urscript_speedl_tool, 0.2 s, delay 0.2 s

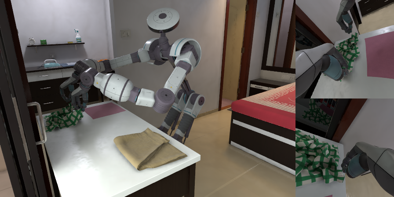R -595 442 1436, 0 100 1, -98 0 -19, 0, tips 21 57 150, 30 67 154, 6 64 152. L -434 443 1224, -1 100 1, 90 1 -43, 0, tips 23 -51 151, 30 -70 154, 6 -68 152. Base. Camera 1394, -1 30 95, 100 3 0

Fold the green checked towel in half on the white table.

speedl(in_tool([0.011, 0.010, -0.060, 0.00, 0.00, -0.26]), a=5) # right
rq_move(255) # right
set_thumb([-0.012, -0.099, 0.047]) # right
set_index([0.004, 0.060, 0.030]) # right
set_middle([-0.006, 0.022, 0.020]) # right
speedl(in_tool([-0.043, 0.031, -0.061, 0.01, -0.01, 0.12]), a=5) # left
rq_move(255) # left
set_thumb([0.000, 0.000, 0.000]) # left
set_index([0.000, 0.000, 0.000]) # left
set_middle([0.000, 0.000, 0.000]) # left
set_base([0.000, 0.000, 0.00])
